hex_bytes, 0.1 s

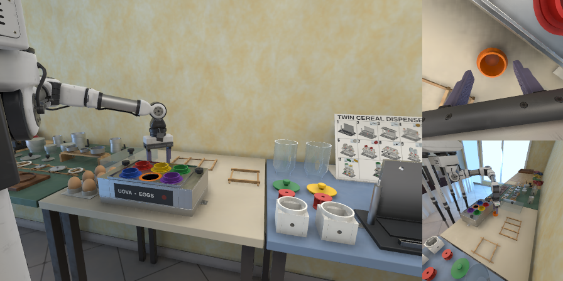R -214 308 859, 0 100 0, -85 0 -52, 68. Base. Camera 370, 0 23 97, 100 -1 0

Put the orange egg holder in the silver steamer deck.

8007FF82D80080080061F800800800
